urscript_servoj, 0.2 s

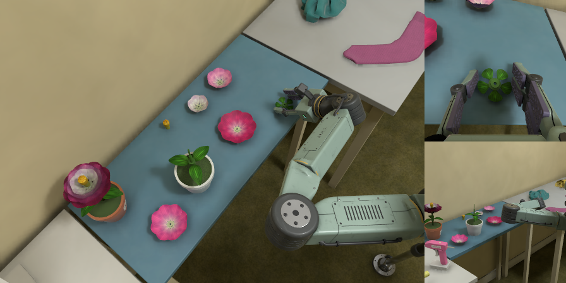R joints -54 98 95 139 141 77 -104, 724 -95 24, 78 -5 -63, 7 -98 17, 55. Torso joints 531. Base. Camera 411 483 942, 37 -31 -87, -73 -68 -8
servoj([-0.9406, 1.7078, 1.6600, 2.4262, 2.4549, 1.3475, -1.8206])
rq_move(139)
set_torso([0.531])
set_base([0.000, 0.000, 0.0000])

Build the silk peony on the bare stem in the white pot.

rq_move(148)
